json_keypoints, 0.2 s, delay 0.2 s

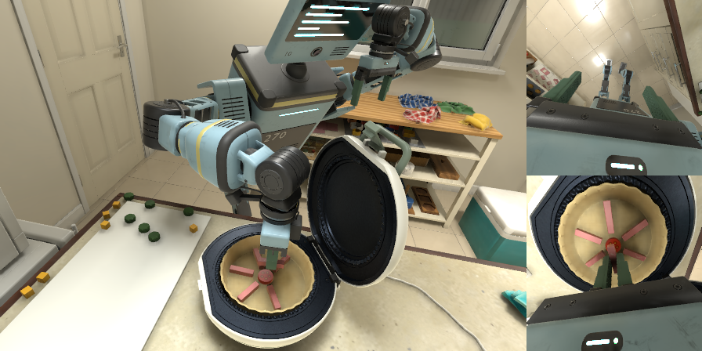R 586 -380 112, 0 0 -100, -78 63 0, 11. L 352 100 310, 0 0 -100, 0 -100 0, 110. Base. Camera 896 -635 571, -69 48 -55, 53 84 7
{"right": {"points": [585.6, -380.5, 231.7, 597.7, -389.9, 111.7, 573.5, -370.5, 111.7]}, "left": {"points": [351.8, 100.2, 430.5, 351.8, 35.2, 310.4, 351.8, 165.2, 310.5]}, "base": [0.0, 0.0, 0.000]}

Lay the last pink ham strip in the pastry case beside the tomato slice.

{"right": {"points": [615.4, -352.8, 231.9, 627.1, -362.6, 112.0, 605.9, -342.0, 111.9]}, "left": {"points": [351.5, 100.3, 430.9, 351.6, 35.3, 310.9, 351.7, 165.3, 310.9]}, "base": [0.0, -0.1, 0.000]}
